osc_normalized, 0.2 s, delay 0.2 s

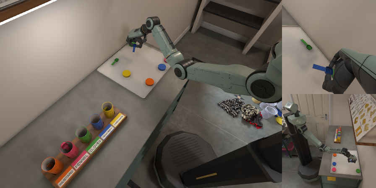R 812 254 85, 12 -9 -99, 68 73 2, 11, tips 22 34 129, 24 76 131, 8 53 81, -13 50 71. Base. Camera -75 526 822, 52 -20 -83, -31 -95 4

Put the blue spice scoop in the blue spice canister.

[-0.243, 0.178, 0.132, -0.086, -0.129, 0.166, 0.86, 0.000, 0.000, 0.000, 0.000, 0.000, 0.000, 0.000, 0.000, 0.000, 0.000, 0.000, 0.000, 0.000, 0.000, 0.000]
